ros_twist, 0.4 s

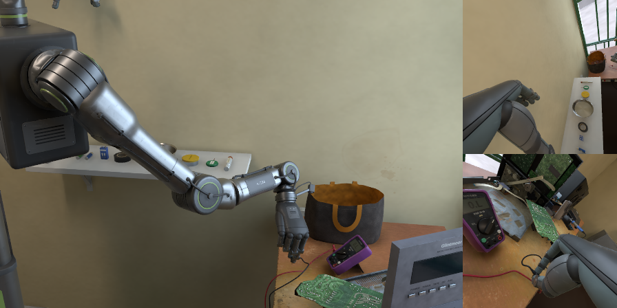R 640 -388 66, -10 4 -99, -37 -93 0, 0, tips 18 45 147, 19 65 149, 7 53 75, -12 51 67, -26 50 60. L 338 368 761, 0 0 -100, -100 0 0, 114, tips 18 13 147, 25 -124 148, 5 -124 149, -15 -125 145, -33 -123 122. Camera -230 -1247 889, 55 74 -38, 80 -60 0

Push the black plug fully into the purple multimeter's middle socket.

right_twist: {linear: {x: 0.013, y: -0.010, z: 0.045}, angular: {x: -0.26, y: -0.10, z: 0.60}}
right_gripper: {position: 0.000}
right_thumb: {thumb_x: 0.000, thumb_y: 0.000, thumb_z: 0.000}
right_index: {index_x: 0.000, index_y: 0.000, index_z: 0.000}
right_middle: {middle_x: 0.000, middle_y: 0.000, middle_z: 0.000}
right_ring: {ring_x: 0.000, ring_y: 0.000, ring_z: 0.000}
right_little: {little_x: 0.000, little_y: 0.000, little_z: 0.000}
left_twist: {linear: {x: 0.000, y: 0.001, z: 0.000}, angular: {x: 0.00, y: 0.00, z: 0.00}}
left_gripper: {position: 0.114}
left_thumb: {thumb_x: 0.000, thumb_y: 0.000, thumb_z: 0.000}
left_index: {index_x: 0.000, index_y: 0.000, index_z: 0.000}
left_middle: {middle_x: 0.000, middle_y: 0.000, middle_z: 0.000}
left_ring: {ring_x: 0.000, ring_y: 0.000, ring_z: 0.000}
left_little: {little_x: 0.000, little_y: 0.000, little_z: 0.000}
